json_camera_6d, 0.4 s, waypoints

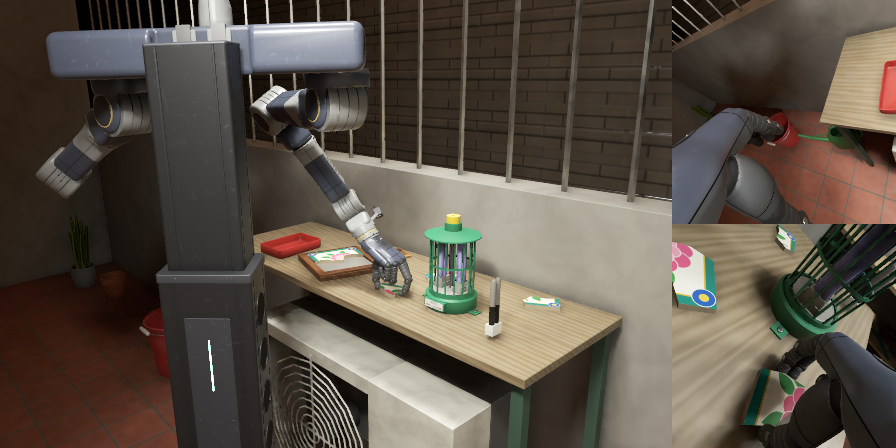R 141 163 1452, 4 96 27, 82 12 -56, 56, tips 15 9 124, 24 79 125, 6 81 125, -10 40 63, -21 39 57. L -439 -184 1578, 3 96 27, -8 27 -96, 96, tips 15 12 123, 21 -106 124, 4 -106 125, -13 -107 122, -28 -104 102. Base. Camera 568, -3 -96 -27
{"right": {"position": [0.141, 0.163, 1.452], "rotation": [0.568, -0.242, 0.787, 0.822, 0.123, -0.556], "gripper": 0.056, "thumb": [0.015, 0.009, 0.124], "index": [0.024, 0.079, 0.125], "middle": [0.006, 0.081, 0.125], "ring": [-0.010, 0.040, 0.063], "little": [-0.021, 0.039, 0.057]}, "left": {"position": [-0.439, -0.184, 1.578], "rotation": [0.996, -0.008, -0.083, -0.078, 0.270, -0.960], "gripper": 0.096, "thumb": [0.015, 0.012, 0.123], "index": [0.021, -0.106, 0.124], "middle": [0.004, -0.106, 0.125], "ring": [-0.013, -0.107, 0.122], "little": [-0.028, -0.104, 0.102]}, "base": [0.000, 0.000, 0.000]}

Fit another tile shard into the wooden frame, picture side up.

{"right": {"position": [0.142, 0.139, 1.444], "rotation": [0.561, -0.236, 0.793, 0.826, 0.105, -0.553], "gripper": 0.041, "thumb": [0.016, 0.025, 0.123], "index": [0.023, 0.071, 0.125], "middle": [0.006, 0.074, 0.124], "ring": [-0.010, 0.040, 0.059], "little": [-0.021, 0.039, 0.054]}, "left": {"position": [-0.438, -0.184, 1.578], "rotation": [0.997, -0.007, -0.083, -0.078, 0.271, -0.959], "gripper": 0.096, "thumb": [0.015, 0.012, 0.123], "index": [0.021, -0.106, 0.124], "middle": [0.004, -0.106, 0.125], "ring": [-0.013, -0.107, 0.122], "little": [-0.028, -0.104, 0.102]}, "base": [0.000, 0.000, 0.000]}
